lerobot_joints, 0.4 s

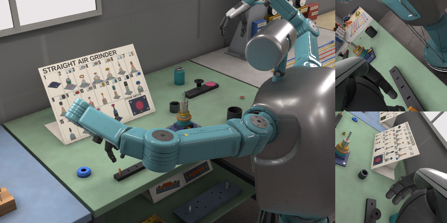R joints 144 68 -78 94 116 -95 -7, 491 -329 292, 1 0 -100, 70 71 0, 57, tips 15 11 124, 24 82 125, 6 83 125. L joints 128 67 -105 72 134 -100 -95, 512 416 86, 0 -1 -100, 25 97 -1, 7, tips 15 -31 124, 15 -63 126, 7 -44 74. Torso joints 116. Base. Camera -268 1244 861, 51 -72 -48, -82 -57 -1
{"right_j1.pos": 143.6, "right_j2.pos": 67.9, "right_j3.pos": -78.2, "right_j4.pos": 94.2, "right_j5.pos": 116.4, "right_j6.pos": -94.8, "right_j7.pos": -7.5, "right_grip.pos": 59, "right_thumb_x.pos": 15.4, "right_thumb_y.pos": 10.8, "right_thumb_z.pos": 124.5, "right_index_x.pos": 24.2, "right_index_y.pos": 82.5, "right_index_z.pos": 125.0, "right_middle_x.pos": 6.3, "right_middle_y.pos": 83.1, "right_middle_z.pos": 125.3, "left_j1.pos": 128.5, "left_j2.pos": 67.0, "left_j3.pos": -105.0, "left_j4.pos": 71.9, "left_j5.pos": 134.0, "left_j6.pos": -100.0, "left_j7.pos": -95.2, "left_grip.pos": 8, "left_thumb_x.pos": 15.3, "left_thumb_y.pos": -30.9, "left_thumb_z.pos": 124.3, "left_index_x.pos": 15.4, "left_index_y.pos": -62.5, "left_index_z.pos": 125.6, "left_middle_x.pos": 6.6, "left_middle_y.pos": -43.8, "left_middle_z.pos": 73.8, "t1.pos": 115.8, "forward.pos": 0.0, "left.pos": 0.0, "turn_left.pos": 0.0}

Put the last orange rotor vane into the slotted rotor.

{"right_j1.pos": 143.5, "right_j2.pos": 67.9, "right_j3.pos": -78.3, "right_j4.pos": 94.2, "right_j5.pos": 116.4, "right_j6.pos": -94.7, "right_j7.pos": -7.4, "right_grip.pos": 60, "right_thumb_x.pos": 15.4, "right_thumb_y.pos": 10.6, "right_thumb_z.pos": 124.5, "right_index_x.pos": 24.1, "right_index_y.pos": 82.9, "right_index_z.pos": 125.5, "right_middle_x.pos": 6.3, "right_middle_y.pos": 82.9, "right_middle_z.pos": 125.3, "left_j1.pos": 127.2, "left_j2.pos": 67.4, "left_j3.pos": -105.2, "left_j4.pos": 73.1, "left_j5.pos": 132.9, "left_j6.pos": -98.8, "left_j7.pos": -95.6, "left_grip.pos": 8, "left_thumb_x.pos": 15.0, "left_thumb_y.pos": -30.8, "left_thumb_z.pos": 125.0, "left_index_x.pos": 15.4, "left_index_y.pos": -62.8, "left_index_z.pos": 124.9, "left_middle_x.pos": 6.6, "left_middle_y.pos": -43.9, "left_middle_z.pos": 73.0, "t1.pos": 115.8, "forward.pos": 0.0, "left.pos": 0.1, "turn_left.pos": 0.0}
